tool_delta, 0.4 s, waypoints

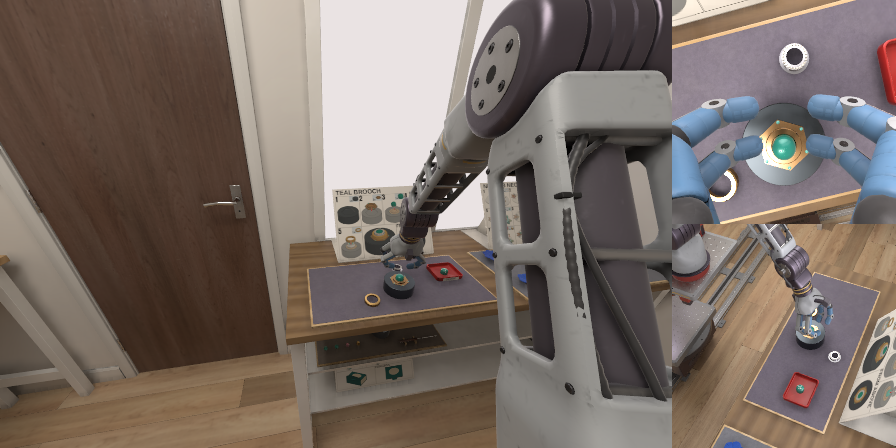R 214 440 627, 3 90 43, 100 0 -6, 36, tips 18 -26 131, 18 26 131, -18 26 131, -18 -26 131. Camera 1332, 0 43 90, 100 0 0

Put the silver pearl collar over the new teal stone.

R572512542500499502512t500493500i500506500m500507500r500494500
